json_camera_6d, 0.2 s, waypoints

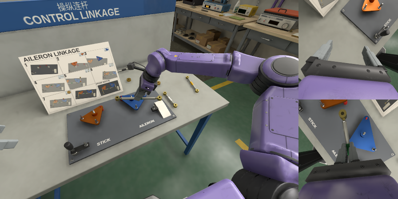R -56 -14 597, -45 62 64, -1 -72 69, 12. L -497 126 427, 28 27 92, 85 38 -37, 94. Base. Head -20 46. Camera 543, 0 -70 -72
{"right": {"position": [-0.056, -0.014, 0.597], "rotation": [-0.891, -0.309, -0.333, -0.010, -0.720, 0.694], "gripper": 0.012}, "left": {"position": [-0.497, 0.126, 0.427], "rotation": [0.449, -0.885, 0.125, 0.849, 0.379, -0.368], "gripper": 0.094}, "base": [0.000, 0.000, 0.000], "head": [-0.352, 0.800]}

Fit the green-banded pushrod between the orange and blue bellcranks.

{"right": {"position": [-0.105, 0.003, 0.585], "rotation": [-0.869, -0.177, -0.462, -0.217, -0.703, 0.678], "gripper": 0.000}, "left": {"position": [-0.497, 0.126, 0.427], "rotation": [0.449, -0.885, 0.124, 0.849, 0.379, -0.368], "gripper": 0.094}, "base": [0.000, 0.000, 0.000], "head": [-0.352, 0.800]}
